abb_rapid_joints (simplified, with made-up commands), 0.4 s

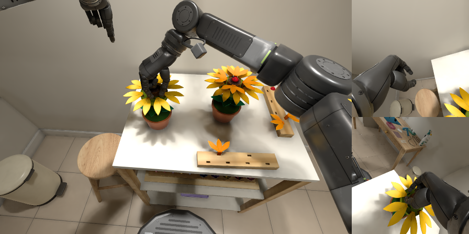R joints 90 5 -78 64 116 -79 -57, 463 101 993, -6 1 -100, -42 91 4, 7, tips 15 31 124, 15 62 126, 7 44 74, -9 40 66, -22 39 60. L joints 120 39 -109 80 78 -74 63, 622 264 1094, 0 0 -100, -94 -35 0, 8, tips 15 -31 125, 16 -63 126, 7 -44 74, -10 -41 66, -21 -39 59. Torso joints 276. Base. Head 5 49. Camera 97 8 1358, 61 5 -79, 8 -100 0
T_ROB_R: MoveAbsJ [89.9,5.3,-78.3,64.0,116.2,-79.1,-56.6], v10, fine, tool0;
T_ROB_R: g_MoveTo 6.8;
T_ROB_R: Set_thumb [14.9,31.1,124.4];
T_ROB_R: Set_index [15.2,62.1,125.7];
T_ROB_R: Set_middle [6.5,43.7,74.1];
T_ROB_R: Set_ring [-9.5,40.0,65.9];
T_ROB_R: Set_little [-21.5,39.4,59.6];
T_ROB_L: MoveAbsJ [119.9,38.7,-108.6,80.1,78.0,-73.8,63.1], v10, fine, tool0;
T_ROB_L: g_MoveTo 7.5;
T_ROB_L: Set_thumb [14.5,-30.8,124.8];
T_ROB_L: Set_index [15.5,-62.7,125.5];
T_ROB_L: Set_middle [6.6,-44.0,73.9];
T_ROB_L: Set_ring [-9.6,-40.6,65.8];
T_ROB_L: Set_little [-21.1,-39.3,59.1];
Set_torso [276.0];
Set_base [0.0,0.0,0.0];
Set_head [4.7,49.3];

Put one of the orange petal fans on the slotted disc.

T_ROB_R: MoveAbsJ [91.9,4.9,-76.7,63.1,116.9,-81.2,-55.5], v80, fine, tool0;
T_ROB_R: g_MoveTo 7.0;
T_ROB_R: Set_thumb [14.9,31.2,124.4];
T_ROB_R: Set_index [14.8,61.8,125.7];
T_ROB_R: Set_middle [6.5,43.6,73.3];
T_ROB_R: Set_ring [-9.5,40.0,66.0];
T_ROB_R: Set_little [-21.3,39.4,58.9];
T_ROB_L: g_MoveTo 7.3;
T_ROB_L: Set_thumb [14.6,-30.9,124.8];
T_ROB_L: Set_index [15.1,-62.7,125.5];
T_ROB_L: Set_middle [6.5,-44.0,73.5];
T_ROB_L: Set_ring [-9.7,-40.7,65.2];
T_ROB_L: Set_little [-21.4,-39.4,58.7];
Set_base [0.0,0.1,0.0];
